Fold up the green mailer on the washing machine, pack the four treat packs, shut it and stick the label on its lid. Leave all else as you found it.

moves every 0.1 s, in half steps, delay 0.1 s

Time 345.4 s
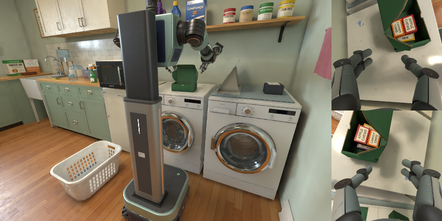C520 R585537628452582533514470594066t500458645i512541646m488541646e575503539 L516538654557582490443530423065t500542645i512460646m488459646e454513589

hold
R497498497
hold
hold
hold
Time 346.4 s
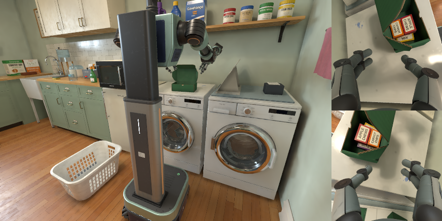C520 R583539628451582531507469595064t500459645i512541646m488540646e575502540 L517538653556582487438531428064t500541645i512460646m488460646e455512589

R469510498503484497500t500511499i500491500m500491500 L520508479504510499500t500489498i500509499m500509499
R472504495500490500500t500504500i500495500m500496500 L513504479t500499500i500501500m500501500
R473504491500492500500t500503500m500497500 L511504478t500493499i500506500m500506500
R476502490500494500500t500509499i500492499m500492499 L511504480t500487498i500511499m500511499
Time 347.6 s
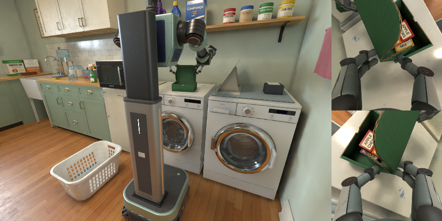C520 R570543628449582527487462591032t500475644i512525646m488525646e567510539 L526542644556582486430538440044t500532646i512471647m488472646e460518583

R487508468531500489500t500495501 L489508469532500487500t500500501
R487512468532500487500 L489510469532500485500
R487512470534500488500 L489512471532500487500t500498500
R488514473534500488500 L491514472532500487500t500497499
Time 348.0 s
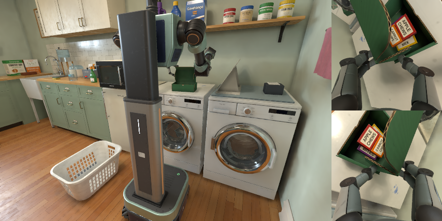C520 R568545622456578545483443581043t500469646i512529647m488528647e563528527 L524544638563577505434557451045t500534647i512471646m488472646e457533570

R488516473534498488500 L491516472534500488500t500495499i500502500m500502500
R488518473534498488500t500501500 L490518473534500488500t500492498i500505499m500504499
R490520473534500488500 L492520474534500486500t500491498i500507499m500506499
R489522477534500488500t500502500i500498500 L493520477534500486500t500493498i500506499m500504499
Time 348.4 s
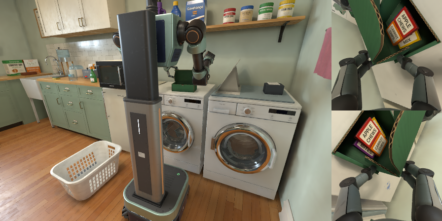C520 R566548616463568564476427564044t500468646i512530647m488528647e557541513 L522548633570568523440573467042t500531646i512470647m488473646e452544555

R490524480534500488500 L492522478532500487500
R492524480532500487500t500502500i500497500 L492522480532500487500t500498500
R491526482532500487500 L494524481534500488500t500499500i500504500m500499501
R494520485527500490500t500502499i500496499 L495520484526500492500t500501501
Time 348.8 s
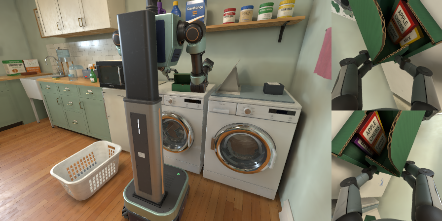C520 R564552612469553579469416544043t500469646i512530647m488528647e551548498 L521552629576553538448584487035t500527645i512472646m488477645e447550538

R498510493 L496508492512500496500i500503500m500498501
Rt500503499
Li500502500
hold
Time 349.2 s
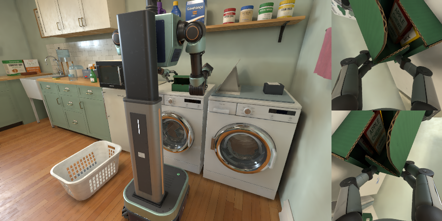C520 R563555610471545585465413534041t500470645i512529647m488528647e549551492 L520554627578545544451587498037t500528646i512472647m488475646e445552531

hold
R503498497 L496500499
R508498494t500502500 L493500502t500501500m500499500
R513498494i500496500 L491500501
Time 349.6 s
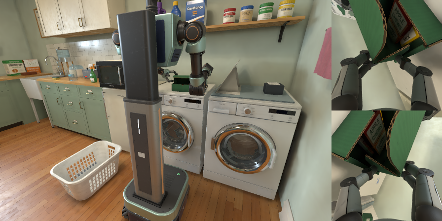C520 R564555610471545584465413535041t500471645i512529646m488528647e549551491 L520554627578545544451587498037t500528646i512472647m488475646e444552532

R515494492t500497500i500501500m500505500 L491498501
R525484494t500490500i500507500m500509500
R537474496497500501500t500495501i500503500m500503500 Lt500501500i500500499m500497500
R544474508479498512500t500490500i500511500m500509500
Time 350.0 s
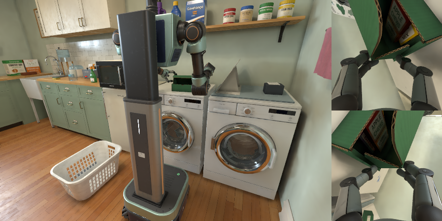C520 R568553609471545584465413535045t500468645i512530647m488532647e554550490 L518554628578545544451587497039t500529646i512472647m488474646e443552532

R542482518461498523500t500487500i500515500m500513500 Li500500499m500498500
R530482525450500530500
R516480522444502534500t500492500
R500466513442504534500
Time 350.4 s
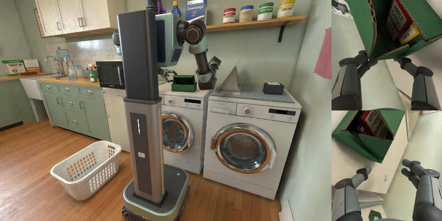C520 R576550613462559571478420555072t500455646i512544647m488544647e567542503 L518554628578545544451587497041t500530646i512470646m488472647e443552532

R487452506443510532500 Li500502500
R472448501446516530500
R457452496447522533500m500501500
R440468491449526534500 Li500503500
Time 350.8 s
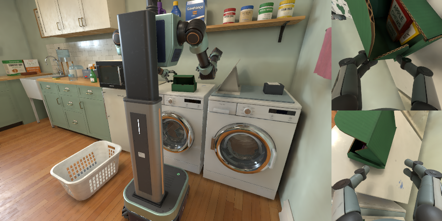C520 R574541614449573545501448585077t500452646i512547647m488547647e571529522 L518554628578545544451587497042t500530646i512470647m488472647e443552532

R427484484451528532500
R425504477456528530500
R431516473463526528500 Li500504500
R446518473473522525500
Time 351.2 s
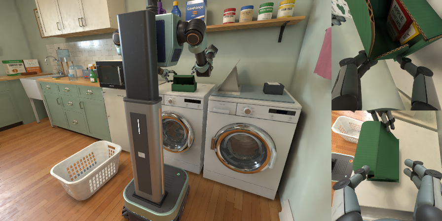C520 R559538611439573530527484595078t500452646i512547647m488547647e565527527 L518554628578545544451587497042t500530646i512470647m488472647e443552532

R461514479482518517500 Li500504499
R479508487489510509500 Li500504499
Li500504499
Li500504499
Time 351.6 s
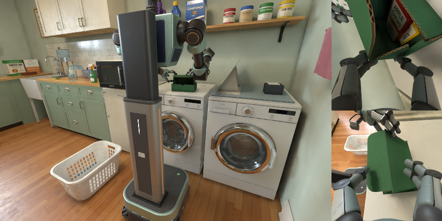C520 R551541607433569527541503591078t500452646i512547647m488547647e560532524 L518554628578545544451587497041t500530646i512471647m488472647e443552532

hold
R499498497
hold
R497502501t500505500i500495500m500496500 Li500505499
R496508505498496499500
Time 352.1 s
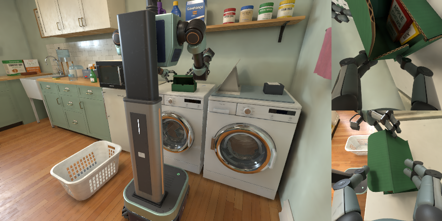C520 R551541607433569527540503591078t500452646i512547647m488547647e560532524 L518554628578545544451587497041t500530646i512471647m488472647e443552532

R494512506496494501500t500499500i500499500m500501500
R494512506496494501500t500506500i500495500m500495500
R496512507496494499500t500501500i500499500m500498500
R496512507496494499500t500507500i500494500m500494500
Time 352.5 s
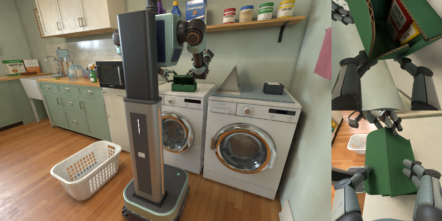C520 R550544608432570522537506593069t500456646i512542647m488544647e559530526 L518554628578545544451587497041t500530646i512471647m488472647e443552532

R496510505498496499500t500499500i500501500m500499500
R497504501i500501500
Rm500501500
hold
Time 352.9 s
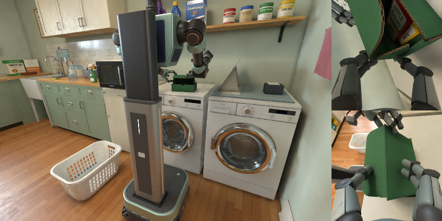C520 R549546609432570519534507594068t500457646i512542647m488541647e559529528 L518554628578545544451587497041t500530646i512472647m488472647e443552532

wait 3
R498498499t500499499
hold
hold
L483490507
L470482515
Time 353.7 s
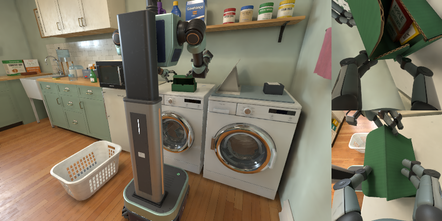C520 R549546610432570520534507594069t500456645i512542647m488542647e559529528 L518554628578545544451587497041t500530646i512472647m488472647e443552532

L462476519i500502500
Rt500501501 L470478522499502502500t500497500m500503500
L498492531492508512500t500495499i500502500m500504499
R501498498 L533506540485514525500t500497500i500500501m500503500
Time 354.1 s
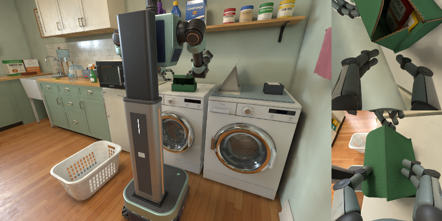C520 R549546610432571520534507594069t500456645i512542647m488542647e559529528 L511551632578546543451587497039t500529646i512475646m488472647e434552539

L553514551484524535500t500495498i500504499m500504499
L558518555487532540500t500500501i500499500m500500501
L556510546491538539500t500501500i500499500
R499498497 L555502531495544534500t500502501
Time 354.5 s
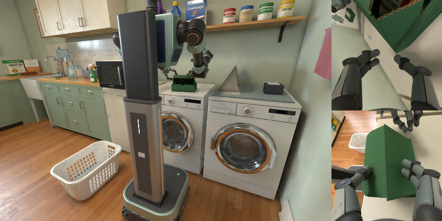C520 R549546610432570520534507594069t500456646i512542647m488542647e559528528 L521554643570567525431573499031t500524645i512477646m488476646e448542560

L558492515496546526500
Rt500502500 L567484495495546515500
L568478480492540506500
L556478472492528497500
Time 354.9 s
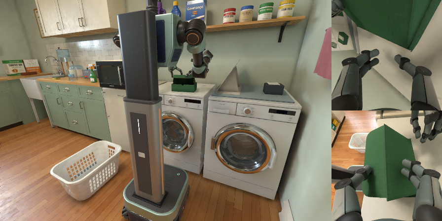C520 R549546610432571520534507594068t500456646i512542647m488542647e559529528 L534554646560580499422559522034t500526646i512475646m488475647e463523577

L537484477494514494500
L515492486
Rt500501499
hold
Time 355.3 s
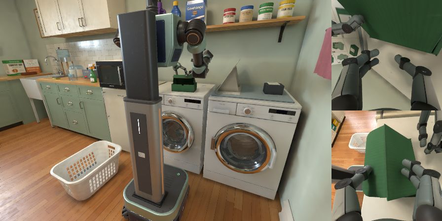C520 R549546610432570520534507594068t500457646i512542647m488542647e559529528 L543551642561579487427561530034t500526646i512475646m488475647e468515580

hold
hold
R496498492 L496512492
R492498487 L492526485
L491530482
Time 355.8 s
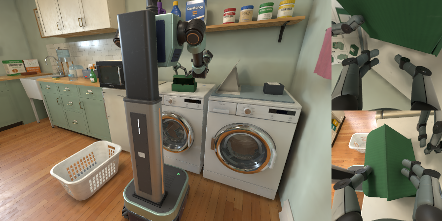C520 R549546609432571520535507594067t500457645i512542647m488542647e559529528 L543552641561578487427561530034t500526646i512475646m488475647e468516580

R496498494t500500501 L491528482
L495520490
L497514495
L497514497
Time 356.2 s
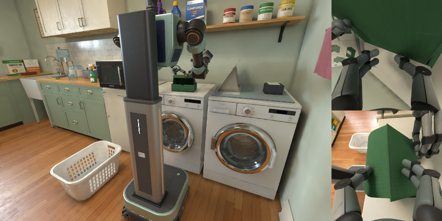C520 R548546608432571520534507594068t500457645i512542647m488543647e558530527 L541558639561578488427561530033t500525645i512475646m488475647e467521577

Rt500503500i500497500m500500499 L497516495
R499502497509500497500t500506500i500495500m500495500 Lt500505501
R499506497517500493500 L500510494t500507502
R500508500522500492500t500507499i500496500m500495500 Lt500508502
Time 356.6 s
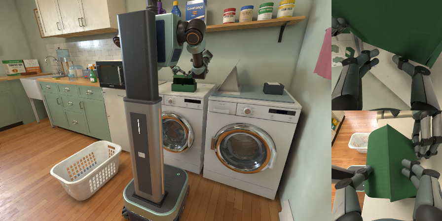C520 R548546608432571521534504594065t500459646i512540647m488542646e558531526 L541559639561578488427561530029t500521644i512475646m488475647e466521577

R500508500522500492500t500506499i500496500m500495500 Lt500510503
R500508500522500492500t500506499i500496499m500495499 Lt500511503
R499508502522500492500t500506499i500496499m500495499 Lt500512503
R501508503522500492500t500506500i500497500m500495500 Lt500512503
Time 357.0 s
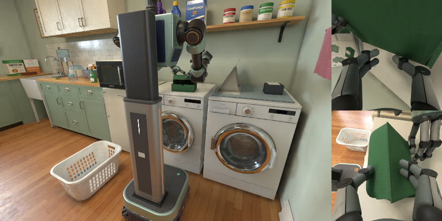C520 R548548608437570533534488593057t500463645i512535646m488538647e555536521 L541559639561578488427561530029t500521644i512475646m488475647e466521577

R501506503522500492500t500506500i500497500m500495500 Lt500513503
R503506503522500491500t500506500 Lt500514504
R503506505522500491500t500507499i500497500m500496500 Lt500514504
R503506505522500492500 Lt500515504
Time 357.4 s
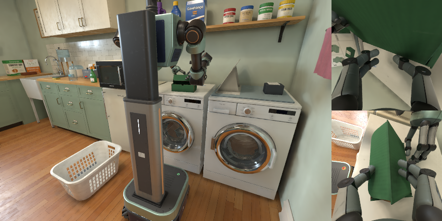C520 R548549609441568544532470590050t500465645i512532646m488534646e553540516 L541559639561578488427561530030t500523644i512475646m488475647e467521577

R503508505523500493500i500498500
R503510503524502491500 Lt500515503
R502512501525502489500m500499500 Lt500515503
R499516496524500491500m500499500 Lt500516503
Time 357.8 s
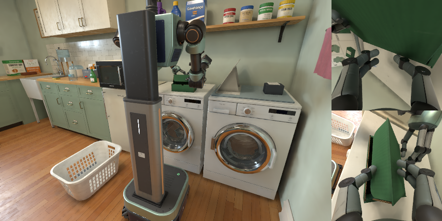C520 R549551610445563555531454583044t500469645i512530646m488531646e551543511 L541559639561578488427561530032t500524645i512475646m488475647e467520577

R498520493524500491500
R499520491520500492500t500500501 Lt500517502
R497520491515500494500t500498501i500501500
R497520491t500502500i500498500m500497500 Lt500517502
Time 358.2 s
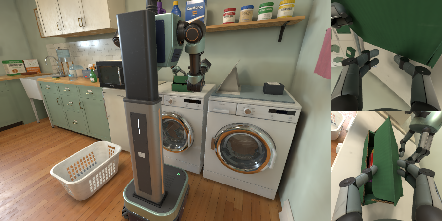C520 R548554609449556565527439574042t500471644i512530646m488531646e547547503 L541559639561578488427561530032t500524645i512475646m488475647e467520577

R497520491500500500500t500505500i500496500m500496500
R495518490491500503500t500505499 Lt500517503
R496518492485500506500m500494499
R497512495488500504500m500492499
